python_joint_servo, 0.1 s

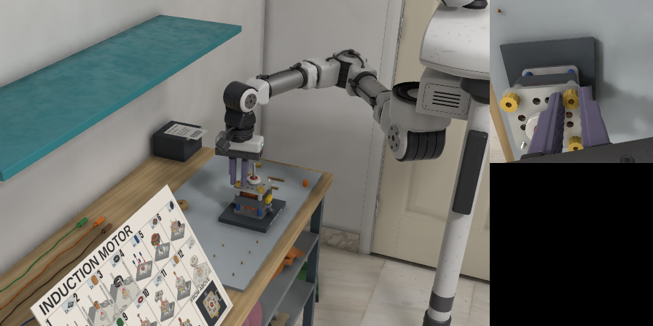R joints 56 96 -87 122 96 -89 -32, 650 40 940, 0 1 -100, 99 14 0, 16. Torso joints 644. Base. Camera 102 1380 1733, 33 -83 -46, -92 -38 2
arm.servo_j([0.972, 1.668, -1.519, 2.121, 1.682, -1.557, -0.558])
arm.gripper.move(0.016)
torso.move(0.644)
base.move(0.000, 0.000, 0.000)

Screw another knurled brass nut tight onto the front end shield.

arm.servo_j([0.972, 1.694, -1.535, 2.119, 1.693, -1.527, -0.038])
arm.gripper.move(0.009)
